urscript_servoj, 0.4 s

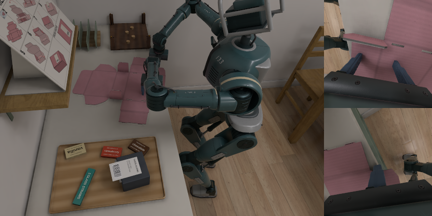R joints 102 56 -122 114 81 -75 -33, 406 -291 14, 2 -17 -98, -100 -4 -1, 0. L joints 86 8 -100 91 86 -79 -5, 412 -36 15, 0 0 -100, 100 3 0, 83. Torso joints 331. Base. Camera 308 909 953, 3 -67 -74, -99 -11 6
servoj([1.7881, 0.9694, -2.1375, 1.9914, 1.4137, -1.3083, -0.5752]) # right
rq_move(255) # right
servoj([1.4997, 0.1460, -1.7540, 1.5856, 1.4966, -1.3782, -0.0846]) # left
rq_move(62) # left
set_torso([0.331])
set_base([0.000, 0.000, 0.0000])

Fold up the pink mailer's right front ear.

servoj([1.8187, 0.9598, -2.1014, 2.0090, 1.4705, -1.3399, -0.5750]) # right
servoj([1.4768, 0.1429, -1.7723, 1.5722, 1.4765, -1.3524, -0.0949]) # left
rq_move(61) # left
set_torso([0.330])
set_base([0.000, 0.000, -0.0001])
